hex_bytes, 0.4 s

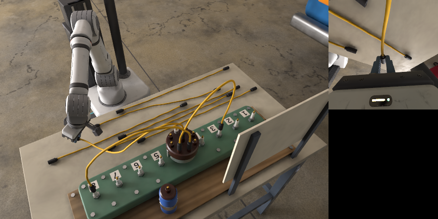R -371 807 562, -33 94 9, -37 -4 -93, 14. Base. Camera 867, -2 76 65, 100 3 0

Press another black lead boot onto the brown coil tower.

B018DC4FC764B3C9C7FFF800800800
